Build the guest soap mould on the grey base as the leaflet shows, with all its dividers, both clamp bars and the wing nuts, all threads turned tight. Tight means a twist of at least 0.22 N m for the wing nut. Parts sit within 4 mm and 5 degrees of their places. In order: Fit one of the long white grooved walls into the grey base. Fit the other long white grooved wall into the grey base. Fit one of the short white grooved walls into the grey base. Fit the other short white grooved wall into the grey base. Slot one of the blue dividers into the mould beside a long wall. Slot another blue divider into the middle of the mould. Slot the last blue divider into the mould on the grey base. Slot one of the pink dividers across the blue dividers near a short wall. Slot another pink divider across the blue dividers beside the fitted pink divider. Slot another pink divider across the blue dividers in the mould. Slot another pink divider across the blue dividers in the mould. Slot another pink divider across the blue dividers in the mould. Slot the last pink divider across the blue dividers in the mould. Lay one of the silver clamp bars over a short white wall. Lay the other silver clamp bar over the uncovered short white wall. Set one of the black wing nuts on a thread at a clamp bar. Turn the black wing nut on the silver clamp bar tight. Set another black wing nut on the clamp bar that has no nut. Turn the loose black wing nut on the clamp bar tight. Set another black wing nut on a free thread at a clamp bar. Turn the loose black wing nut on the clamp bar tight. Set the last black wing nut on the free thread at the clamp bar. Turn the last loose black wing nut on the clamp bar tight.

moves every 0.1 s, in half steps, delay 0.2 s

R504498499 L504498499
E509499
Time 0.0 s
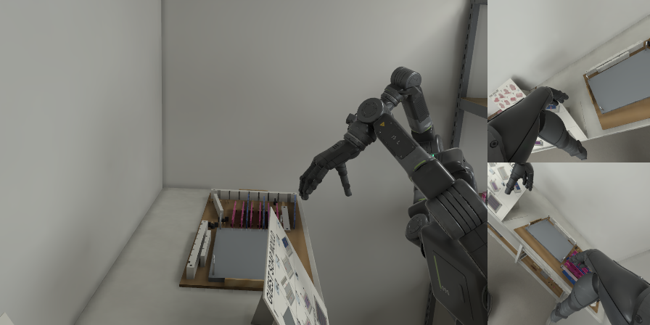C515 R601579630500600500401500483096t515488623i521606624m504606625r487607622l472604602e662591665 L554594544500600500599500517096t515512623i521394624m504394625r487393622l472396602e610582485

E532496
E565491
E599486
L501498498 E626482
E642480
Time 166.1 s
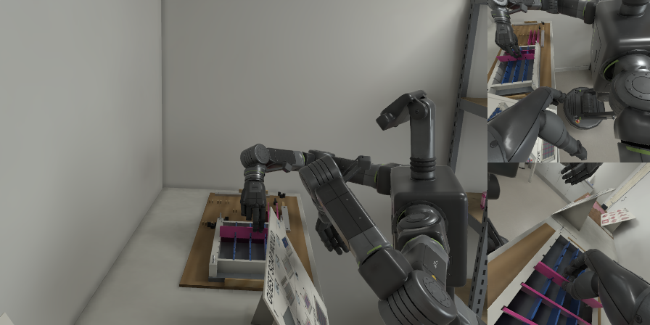C515 R515641599500600495500495400000t514540624i523555626m506554625r490543556l478542551e571609672 L567614505555581482513470405096t515512623i521394624m504394625r487393622l472396602e575607434

hold
R503500500
R503510500502500499500
R503520500
R503526503
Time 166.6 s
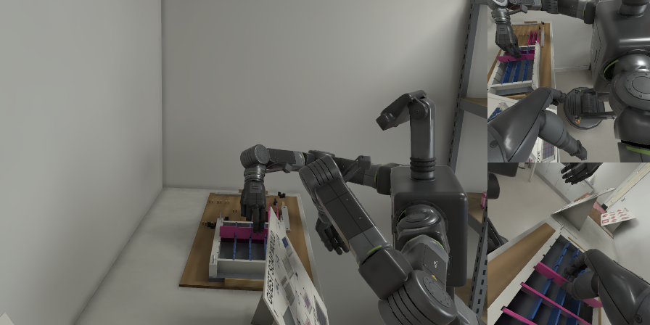C515 R515642599500600496500496400000t514540625i523554625m506554625r490543556l478542551e571609672 L567614505555581482513470405096t515512623i521394624m504394625r487393622l472396602e575607434

R503524503
R503520503
R503516500
R503512500502502499500
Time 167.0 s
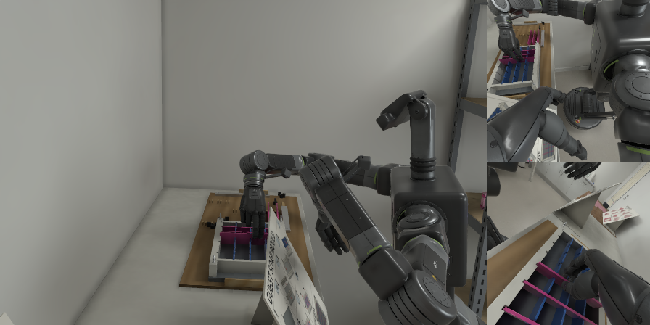C515 R515647599500600496500496400000t514540625i523554625m506554625r490543556l478542551e571612672 L567614505555581482513470405096t515512623i521394624m504394625r487393622l472396602e575607434

R503510500
hold
hold
Rt500511497i499495498m500494498
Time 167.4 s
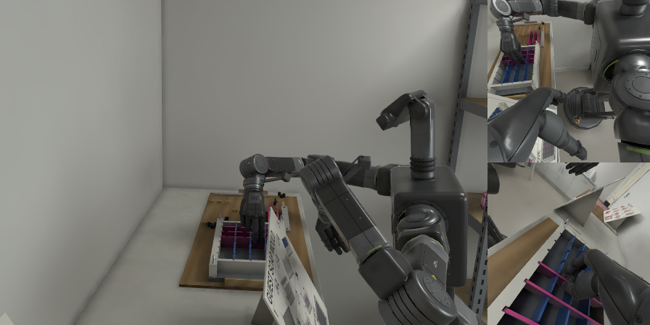C515 R515649598501600497499497400000t514540625i523554625m506554625r490543556l478542551e571613672 L567614505555581482513470405096t515512623i521394624m504394625r487393622l472396602e575607434

R501498502t500505499i500498499m500497499
Rt500499500i500501500m499500500
Ri500501500m500501500
Rt500498499i500502500m500502499
Rt500498500i500502500m500502500
Rt500496500i500504500m500504500
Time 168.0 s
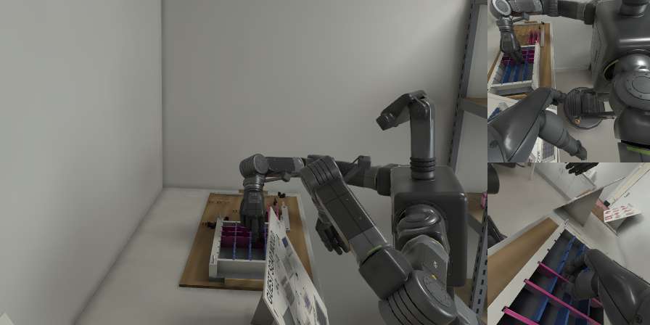C515 R515649598501600497499497400003t514538625i524556625m506555625r490543556l478542551e571613672 L567614505555581482513470405096t515512623i521394624m504394625r487393622l472396602e575607434

Rt500495500i500505500m500505500r500500503l500498504
Rr500499504l500499503
Rt501498500i500502500r500498507l501498505
R503484503t501500500i500499500m500500501r500499504l501499503e501486502
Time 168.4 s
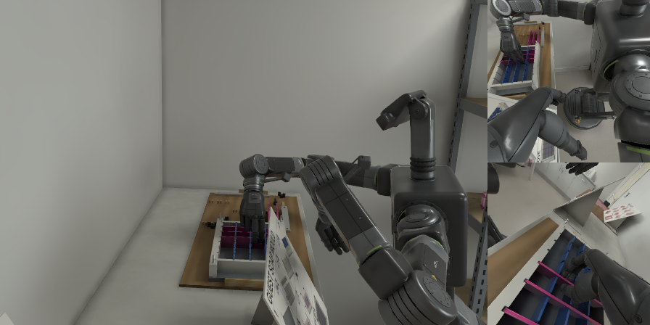C515 R515649598501600497500497400012t514534625i524560625m506560625r490542557l478540553e571613672 L567614505555581482513470405096t515512623i521394624m504394625r487393622l472396602e575607434

R503460503501502502500i500499500m500499500r500500504l500500502e501474502
R503444513500512503500m500499500r500500502l500500502e510468512
R505452527500524500500r500500502e523474528
R504468546500534500500r500500502l500500502
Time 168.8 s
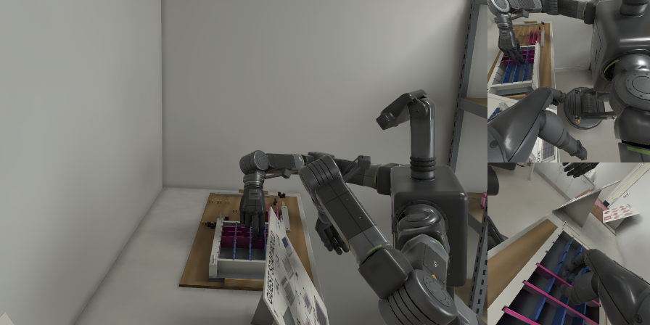C515 R515645599500600497499497400013t515533625i524560625m506561625r490541563l478540556e571611672 L567614505555581482513470405096t515512623i521394624m504394625r487393622l472396602e575607434

R503482554500538500500l500500502
R503488557500540500500r500499501
R505494556500540500500
R505496556500540500500
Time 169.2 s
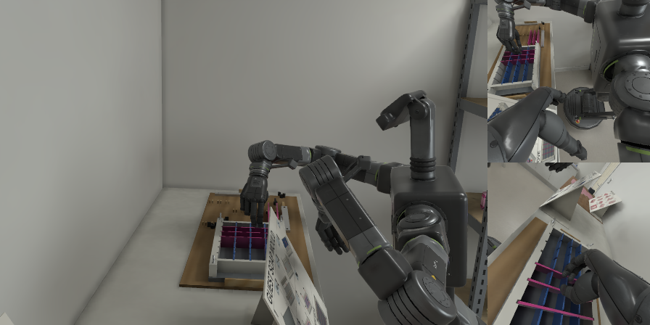C515 R515639607500600497476497403013t515533625i524560625m506560625r490541566l478539559e577606678 L567614506555581482513470405096t515512623i521394624m504394625r487393622l472396602e575607434

R503496557501540502500l501500500
R504498559502540499500
R504498559502538499500e544486528
R504498559500538500500
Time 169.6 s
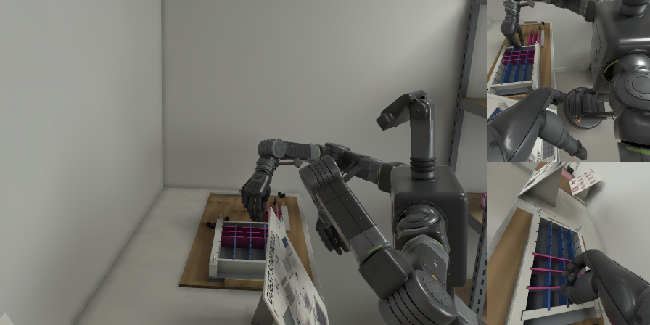C515 R516639618499600498450498413013t515533625i524560625m506560625r490540566l479539559e586606686 L567614505555581482513470405096t515512623i521394624m504394625r487393622l472396602e575607434

R503498557501540502500
R503498557500540500500
R503498557502540499500
R502498558502540499500
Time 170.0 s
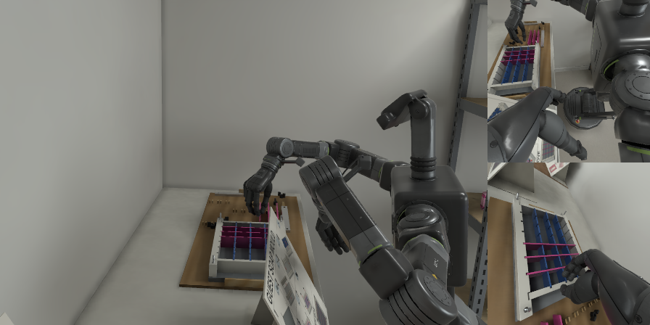C515 R517639630499600499429498430013t515533625i524560625m506560625r490540566l479539559e595604691 L567614506555581482513470405096t515512623i521394624m504394625r487393622l472396602e575607434

R503498557502540499500
R503498557500538500500
R503500557500538500500
R503502557502540499500
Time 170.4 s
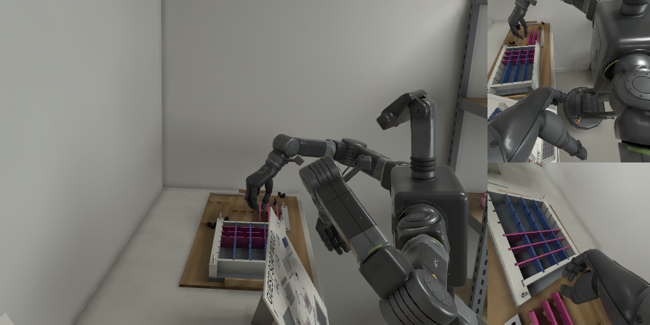C515 R517639641499600499412499452013t515533625i524560625m506560625r490540566l479539559e603603694 L567614506555581482513470405096t515512623i521394624m504394625r487393622l472396602e575607434

R503504557502540499500e529492510
R503506557502540499500
R502510556500540500500
R503518547500536500500
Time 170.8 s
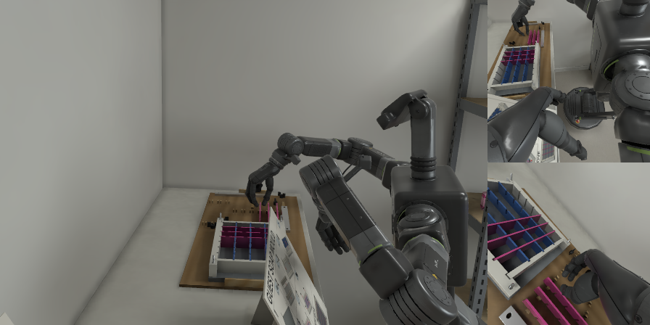C515 R518639652500600500403500477013t515533625i524560625m506560625r490540566l479539559e609603696 L567613506555581482513470405096t515512623i521394624m504394625r487393622l472396602e575607434

R502528537502532499500
R502528522502524499500
R500516510
hold
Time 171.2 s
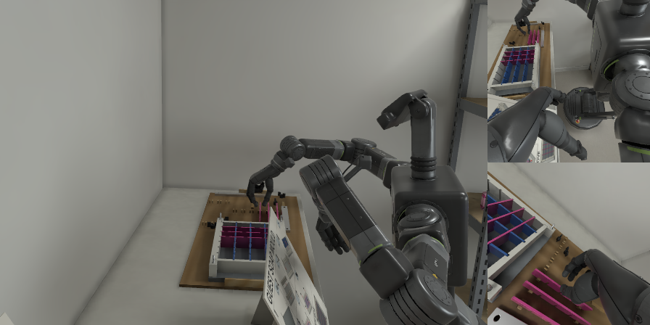C515 R519644661500600500400500501013t515533625i524560625m506560625r490540566l479539559e612603697 L567614506555581482513470405096t515512623i521394624m504394625r487393622l472396602e575607434

hold
R502498499
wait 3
R500498497
hold
hold
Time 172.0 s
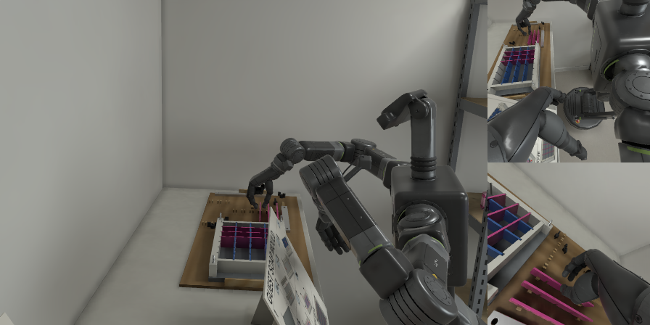C515 R519645662500600500400500504013t515533625i524560625m506560625r490540566l479539559e613604698 L567614506555581482513470405096t515512623i521394624m504394625r487393622l472396602e575607434

hold
R501512502
R501524502
R501530502
R500528500
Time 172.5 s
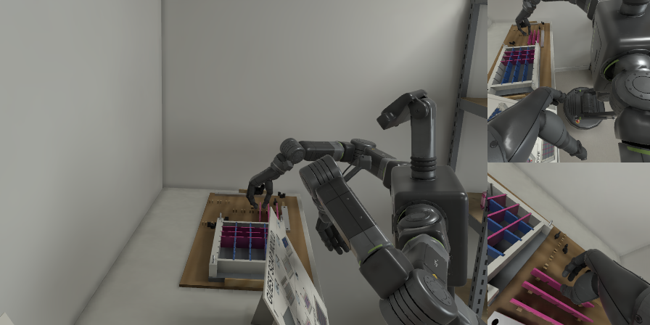C515 R519646661500600500400500504013t515533625i524560625m506560625r490540566l479539559e613605698 L567614506555581482513470405096t515512623i521394624m504394625r487393622l472396602e575607434

R500522500
R500514500t500503500i500497500m500498500
R503506500t500505500i500495500m500495500
R506504501t500505500i500495500
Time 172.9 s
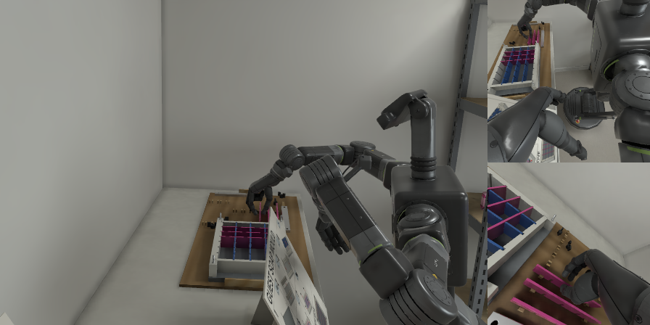C515 R518652661500600500400500504012t515533625i524560625m506560625r490540566l479539559e613606698 L567614506555581482513470405096t515512623i521394624m504394625r487393622l472396602e575607434

Rt500505500i500494500m500495500
Rt500505500i500494500m500495500
Rt500500499i500498500m500495500
Rt500506498i499498499m500499499
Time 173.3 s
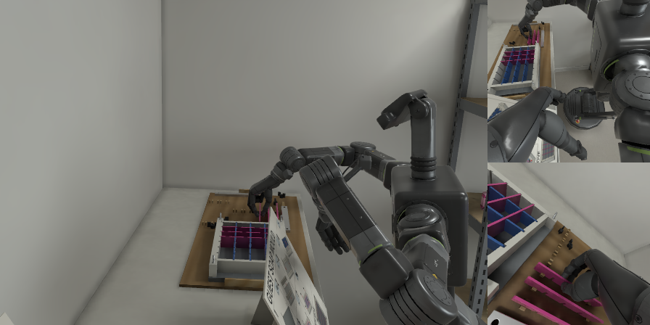C515 R519653661500600500400500504003t515538625i524555626m506555625r490540566l479539559e613606698 L567613506555581482513470405096t515512623i521394624m504394625r487393622l472396602e575607434

Rt501511496i499497498m500498498r500500498l500500498
Rt501515495i499495498m500497497r500500497
Ri499494497m500495497r500500497l501500497
R502486499i498493497r500500497
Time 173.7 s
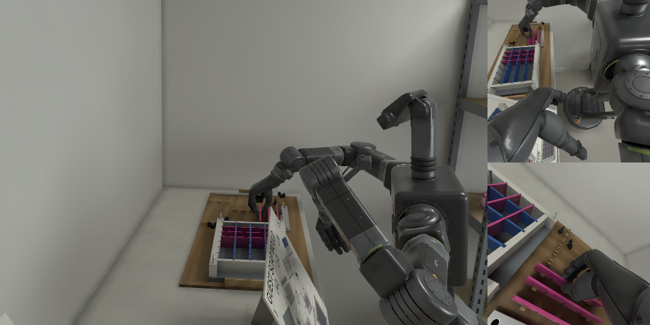C515 R519653661500600500400500504001t515538625i524554626m506554625r490540565l479539559e613606698 L567614506555581482513470405096t515512623i521394624m504394625r487393622l472396602e575607434

R502464499m499494497r500500497l501500498
R500440497501496502500r500500497l500500498
R501426492501488502500e495470497
R499426477500476500500t502512496r500500497l500500498e492470496
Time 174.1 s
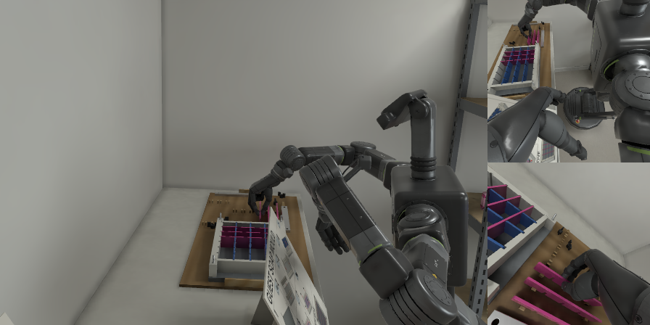C515 R519650661500600500400500504000t515539624i524554625m507554625r490540562l479539556e613606698 L567614506555581482513470405096t515512623i521394624m504394625r487393622l472396602e575607434

R500444459500466500500e485478494
R500466443500462500500r500501498l500501498e479492494
R499476436498460501500
R499484433498458501500
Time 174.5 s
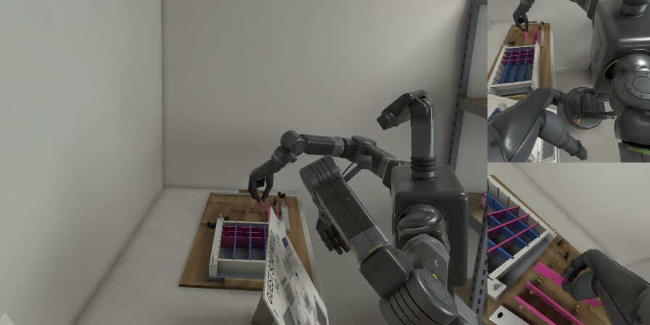C515 R519637657500600500401500490000t515539624i524554625m506554625r491540558l479540553e611601697 L567614506555581482513470405096t515512623i521394624m504394625r487393622l472396602e575607434

R498488432498458501500r499501499l500501499
R499492430498458501500
R499492430498458501500
R501494432498460501500r500502499l500501499
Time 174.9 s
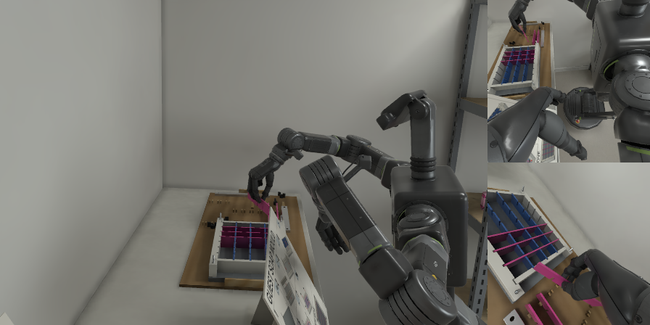C515 R518634644499600500407499463000t515539624i524554625m506554625r490541557l479541552e606600695 L567613506555581482513470405096t515512623i521394624m504394625r487393622l472396602e575607434

R501496432498460501500
R499498430498460501500
R499498430498458501500e456496475
R501500432500458500500e453498471
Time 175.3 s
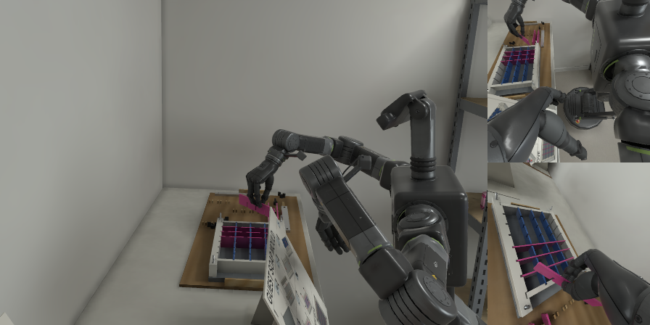C515 R517633630498600499421498438000t515539624i524554625m506554625r490543556l478542551e597601692 L567614506555581482513470405096t515512623i521394624m504394625r487393622l472396602e575607434

R499498433498458501500e449504467
R499498433498460501500e451508466
R499498430498460501500e450506461
R501498432498460501500e450502458
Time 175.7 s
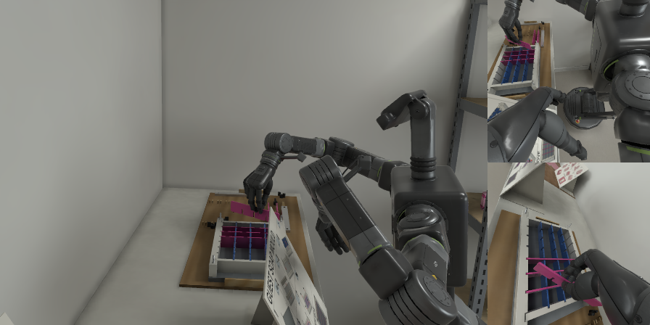C515 R517633617498600498442498419000t515539624i524554625m506554625r490543556l478542551e588601687 L567614505555581482513470405096t515512623i521394624m504394625r487393622l472396602e575607434

R501500432498460501500e450506456
R499500433498458501500
R501502432498458501500
R500510440498462501500
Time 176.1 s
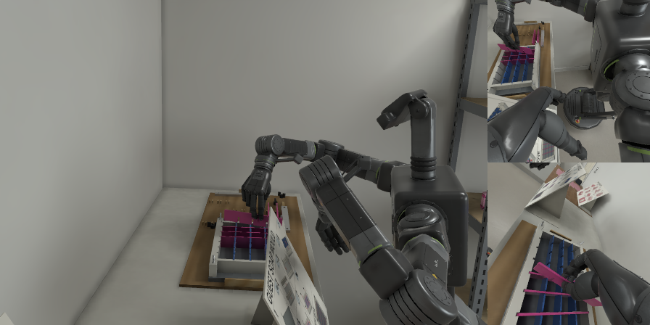C515 R516633603498600497467497406000t515539624i524554625m506554625r490543556l478542551e578602679 L567614505555581482513470405096t515512623i521394624m504394625r487393622l472396602e575607434

R500520450497466500500
R500522469497476500500
R503512485498488501500
hold
